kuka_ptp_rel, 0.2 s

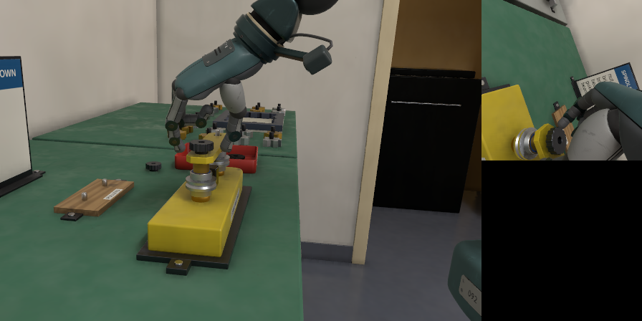R joints 23 -8 125 22 -30, 471 -176 125, 0 -33 -94, 100 2 0, 29, tips 15 16 124, 15 77 125, 6 44 74. Torso joints 490. Camera 521 344 245, -19 -95 -26, -98 18 4

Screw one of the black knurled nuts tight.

GRIP(23.9)
SET_thumb({thumb_x 0.0, thumb_y 5.1, thumb_z 0.0})
SET_index({index_x 0.0, index_y -3.7, index_z 0.1})
